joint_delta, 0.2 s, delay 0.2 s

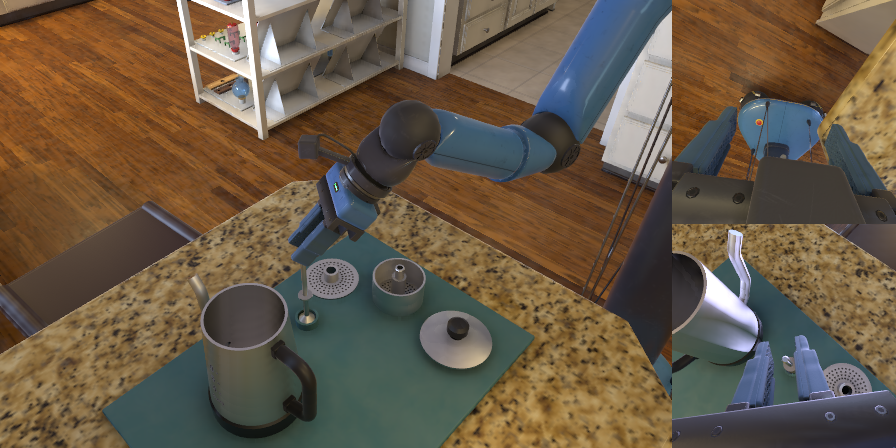R joints 28 22 97 -15 -83 -160, 584 -543 1086, 40 -50 -77, -78 -63 0, 24. L joints -19 21 90 0 -111 19, 528 62 981, 0 0 -100, 0 -100 0, 94. Torso joints 789. Base. Camera 1061 -222 1629, -66 -37 -66, -48 88 -1

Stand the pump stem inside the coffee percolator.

R499485470497544513497 B500500500
